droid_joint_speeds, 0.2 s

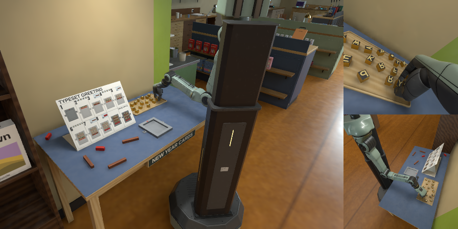R joints -43 5 101 -9 -67 13, 486 360 43, 4 2 -100, 87 50 4, 9, tips 19 36 148, 21 76 150, 8 53 85, -13 48 75. Torso joints 721. Base. Camera -1082 460 835, 85 -12 -51, -11 -99 4

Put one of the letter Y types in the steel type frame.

[-0.05, 0.00, 0.31, 0.01, -0.29, -0.04, 1.00, 0.005, 0.000, 0.000, 0.000, 0.000, 0.000, 0.000, 0.000, -0.005, 0.000, 0.000, -0.007, 0.000, 0.000, 0.000, 0.00]
